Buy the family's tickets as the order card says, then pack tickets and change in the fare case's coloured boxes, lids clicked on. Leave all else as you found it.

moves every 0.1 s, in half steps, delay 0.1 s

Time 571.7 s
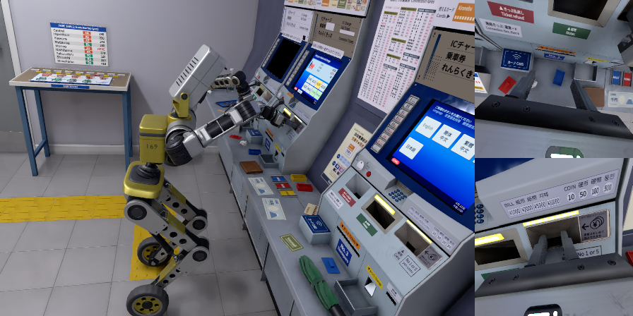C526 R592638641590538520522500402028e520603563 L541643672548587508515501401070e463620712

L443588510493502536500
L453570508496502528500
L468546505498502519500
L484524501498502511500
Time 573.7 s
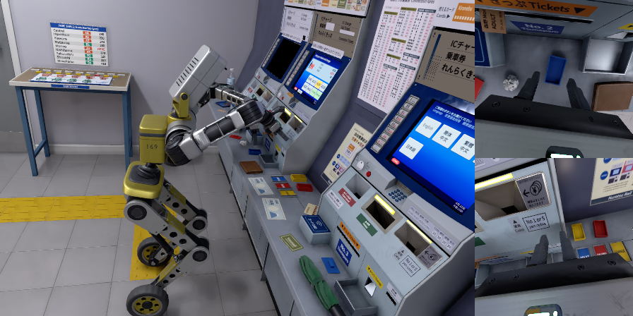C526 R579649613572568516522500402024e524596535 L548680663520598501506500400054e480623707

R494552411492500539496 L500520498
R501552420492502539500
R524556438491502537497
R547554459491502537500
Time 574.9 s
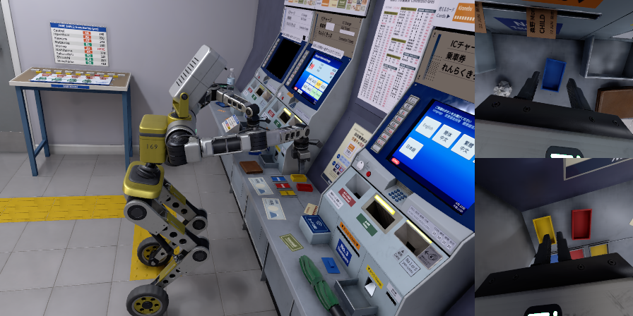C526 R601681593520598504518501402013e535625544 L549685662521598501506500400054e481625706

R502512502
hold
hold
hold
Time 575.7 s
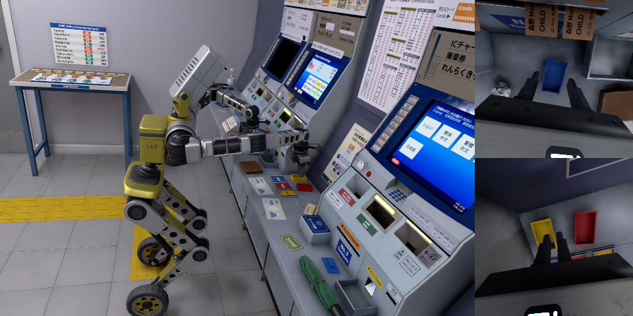C526 R601685594521598504518500402013e535627545 L549687662521598501506500400054e481625706

L500518500
hold
hold
L500500500500500500497
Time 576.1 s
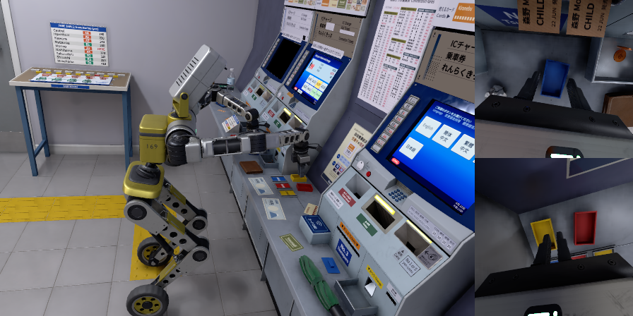C526 R601685594521598504518500402013e535627545 L549692662521598501506500400054e482626706

hold
L500500500500500500497
hold
L500500500500500500497
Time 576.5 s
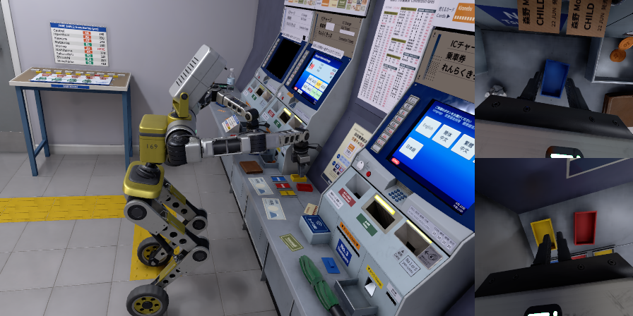C526 R601685594521598504518500402013e535627545 L549692662521598501506500400048e482626706

hold
L500500500500500500497
hold
L500500500500500500497
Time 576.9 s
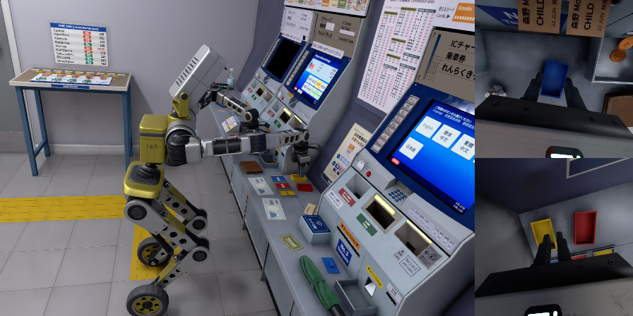C526 R601685594521598504518500402013e535627545 L549692662521598501506500400042e482626706

hold
hold
L500500500500500500497
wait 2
R500514502
R501526504
R501530504
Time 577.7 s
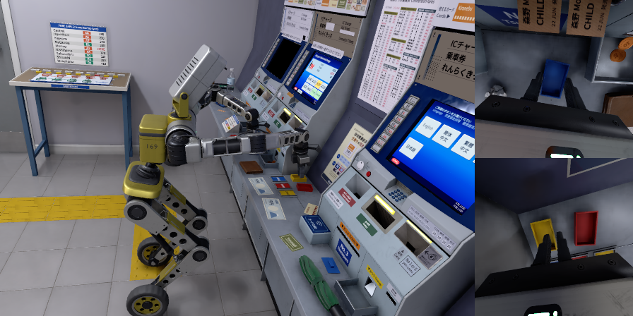C526 R601687594521598504518500402013e535628546 L549692662521598501506500400041e482626706

R500528502
R500518500
hold
hold
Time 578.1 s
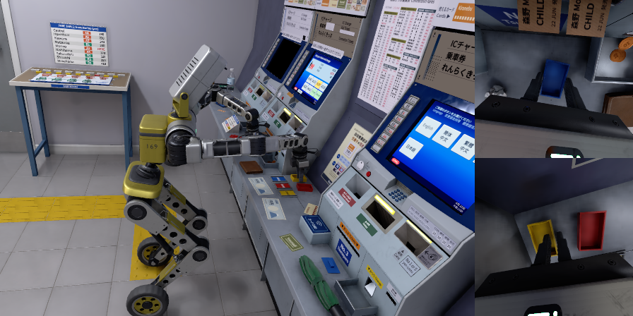C526 R601692594521598504518500402013e535631546 L549692662521598501506500400041e482626706

R500500500500500502487
hold
hold
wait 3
R500482498 L498484500
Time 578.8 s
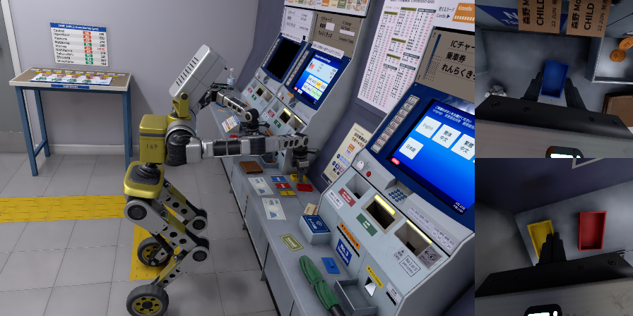C526 R601692594520598504518500402002e535631547 L549692662521598501506500400041e482626706

R499460496 L495462497
R490436480 L493436487500498500500
R479430459 L492422473500496500500
R468448433500498500500e499440398 L492434444500492500500e524462477
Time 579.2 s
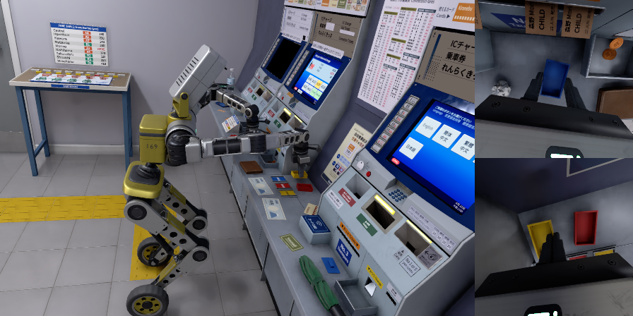C526 R601684593520598504518500402002e535626544 L548684661521598501507500400041e481624706

R456476415500496500500e491450381 L493454420500486500500
R450492406e482464377 L493468408500484500500
R450498406500498502500e476478385 L493476409500486500500
R452506408500498502500e472490396 L495484429500488500500
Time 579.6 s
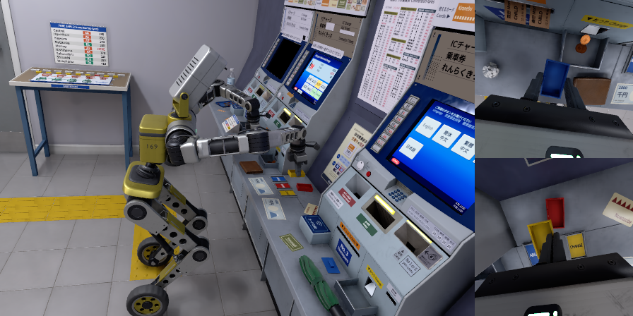C526 R592677576521598504520500402002e533615519 L546673646521598503515500401041e489616700

R456518415500498502500e468496409 L498490453500492500500
R470530447 L499494478
R489536478498498500500
R497528496
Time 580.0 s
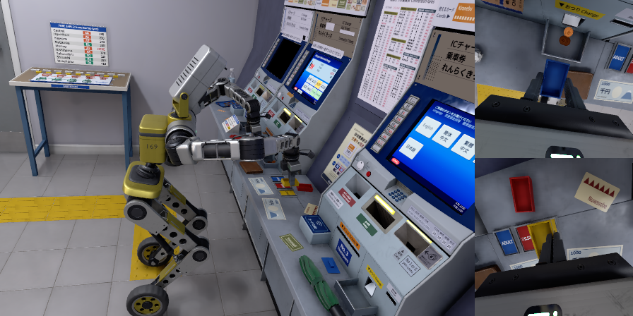C526 R583680559521598505521501402002e527614501 L545670635521598505521500402041e496612693

L500502500
hold
hold
hold
hold
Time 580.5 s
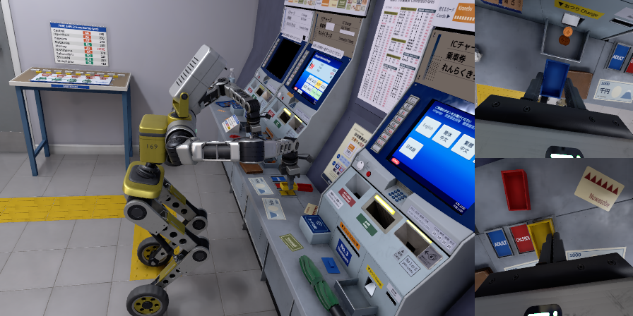C526 R583684559520598504522500402002e528616500 L545670635521598505521500402041e496612693

hold
R502512500
R502526500
R500530500
R498528500
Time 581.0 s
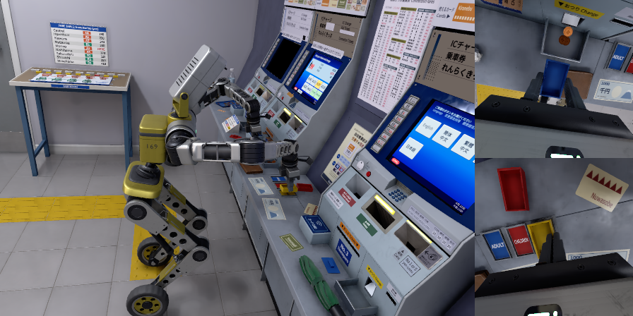C526 R583687558520598504522500402002e528617501 L545670635521598505521500402041e496612693

R500520500
R500514500
R500506500
hold
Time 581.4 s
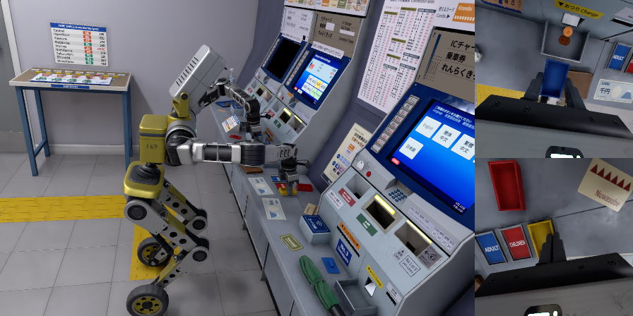C526 R583691559520598504522500402002e529619501 L545670635521598505521500402041e496612693

hold
R500502500502502500511
hold
R500502500500500500500
hold
